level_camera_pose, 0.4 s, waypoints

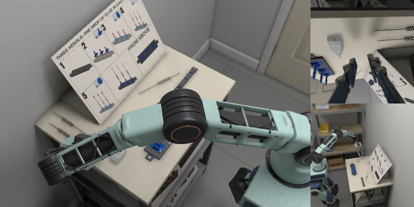R -180 1008 527, 24 72 65, -95 2 32, 30. Base. Camera 1084, 0 83 55, 100 0 0
R455752382524572565405502532030 B500500500

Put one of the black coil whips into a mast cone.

R435752398487574566402502479030
